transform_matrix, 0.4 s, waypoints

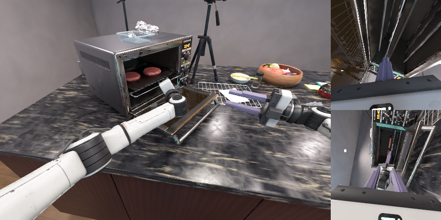R 657 -159 190, 35 94 0, 0 0 -100, 40. L 805 121 156, 93 33 -14, -4 48 87, 0. Camera 156 14 474, 79 13 -59, 16 -99 0
right matrix: 0.938 -0.001 0.346 0.657 -0.346 0.004 0.938 -0.159 -0.002 -1.000 0.004 0.190; gripper: 0.040
left matrix: -0.361 -0.041 0.932 0.805 0.809 0.484 0.334 0.121 -0.465 0.874 -0.141 0.156; gripper: 0.000

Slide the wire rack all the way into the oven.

right matrix: 0.938 -0.001 0.346 0.657 -0.346 0.004 0.938 -0.158 -0.002 -1.000 0.003 0.190
left matrix: -0.362 -0.042 0.931 0.832 0.808 0.484 0.336 0.166 -0.465 0.874 -0.142 0.155
